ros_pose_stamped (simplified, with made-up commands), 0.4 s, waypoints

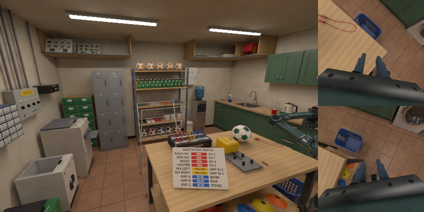R 406 -198 318, 43 6 -90, 11 -99 -1, 30. L 390 242 315, 43 -1 -90, -1 -100 0, 30. Base. Camera -1444 478 862, 71 67 -23, 68 -73 -1
right_pose: {position: {x: 0.4057, y: -0.1983, z: 0.3178}, orientation: {x: -0.973, y: -0.050, z: -0.224, w: 0.018}}
right_gripper: {position: 0.0303}
left_pose: {position: {x: 0.3903, y: 0.2422, z: 0.3146}, orientation: {x: 0.975, y: -0.006, z: 0.221, w: 0.004}}
left_gripper: {position: 0.0297}
base: {forward: 0.0000, left: 0.0000, turn_left: 0.000}

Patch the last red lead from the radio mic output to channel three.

right_pose: {position: {x: 0.4056, y: -0.1982, z: 0.3177}, orientation: {x: -0.973, y: -0.050, z: -0.224, w: 0.018}}
left_pose: {position: {x: 0.3938, y: 0.2500, z: 0.3098}, orientation: {x: 0.974, y: 0.048, z: 0.221, w: 0.005}}
left_gripper: {position: 0.0327}
base: {forward: 0.0002, left: 0.0000, turn_left: 0.000}
